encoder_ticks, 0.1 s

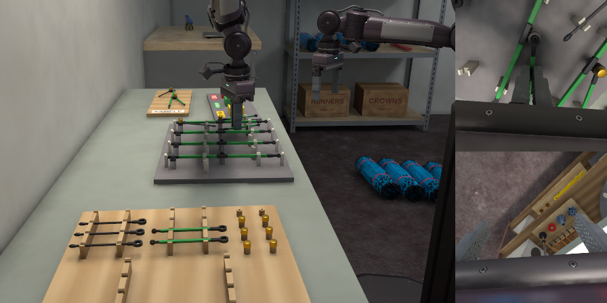R joints -17 5 -15 114 1 -97 14, 352 -149 81, 0 0 -100, 0 100 0, 110. L joints 64 42 -99 91 -64 -19 17, 428 192 48, 0 0 -100, 87 -49 0, 4. Torso joints 818. Base. Camera -298 1130 412, 59 -73 -35, -78 -63 0
1858,2103,1877,3350,2063,944,2212,110,2780,2521,927,3082,1317,1827,2243,4,818,0,0,2048

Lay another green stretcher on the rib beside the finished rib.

1858,2103,1877,3350,2063,944,2212,110,2779,2520,927,3081,1318,1828,2242,14,818,0,0,2048
